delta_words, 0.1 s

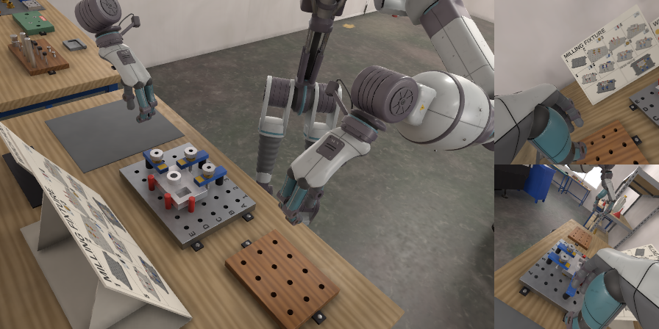R -226 590 884, 0 100 -2, 68 -2 -74, 45, tips 21 25 153, 33 91 154, 9 90 154. L 167 528 516, 0 100 0, 74 0 67, 28, tips 22 -34 153, 34 -82 155, 9 -82 154. Camera 755, 7 64 76, 99 -12 0

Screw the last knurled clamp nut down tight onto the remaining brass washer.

R left 28 up 6 away 38 tipaway 1 close 1t499499500i500500500m500500500 L right 0 tipaway 0 close 1t500500500i500500500m500500500
